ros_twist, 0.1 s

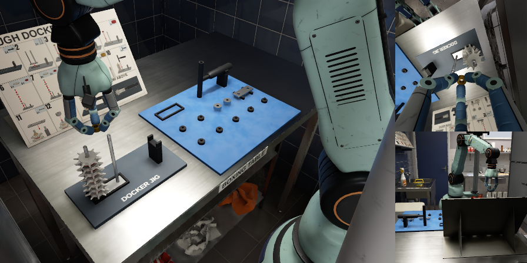R 438 184 208, 0 -1 -100, 85 52 -1, 14, tips 0 -14 147, 14 7 147, -14 7 147. Base. Camera -13 423 598, 47 -60 -65, -76 -64 4

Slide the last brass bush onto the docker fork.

twist: {linear: {x: 0.024, y: 0.077, z: -0.008}, angular: {x: 0.00, y: 0.00, z: 0.00}}
gripper: {position: 0.001}
thumb: {thumb_x: 0.000, thumb_y: 0.000, thumb_z: 0.000}
index: {index_x: 0.000, index_y: 0.000, index_z: 0.000}
middle: {middle_x: 0.000, middle_y: 0.000, middle_z: 0.000}
cmd_vel: {linear: {x: 0.000, y: 0.000}, angular: {z: 0.00}}
